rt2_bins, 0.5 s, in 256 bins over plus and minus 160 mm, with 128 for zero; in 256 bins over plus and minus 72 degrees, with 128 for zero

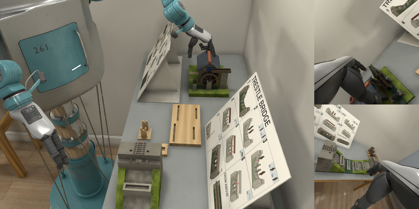R 404 -188 238, 0 0 -100, 100 0 0, 96, tips 15 -12 123, 21 106 124, 4 106 125. L 322 526 192, -4 12 -99, -76 -65 -4, 58, tips 16 2 125, 15 -100 126, 6 -44 74. Base. Camera 955 -299 768, -58 51 -63, 69 73 -4

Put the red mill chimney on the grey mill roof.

0 128 128 128 128 128 128 0 128 128 128 128 128 128 128 128 128 158 21 119 135 134 129 189 128 116 129 128 143 128 128 128 128 128 128 128
